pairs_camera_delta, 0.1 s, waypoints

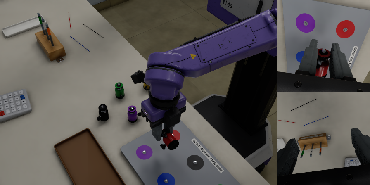R -171 -370 938, 2 66 75, 54 62 -57, 94. L 60 98 772, 3 68 74, 86 -40 33, 24. Camera 741, -2 -66 -75

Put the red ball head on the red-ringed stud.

R: position x=+1 y=+0 z=+0 | L: position x=+0 y=+0 z=+0 rotation rx=+1.0 ry=-0.5 rz=+0.4 grip=-1
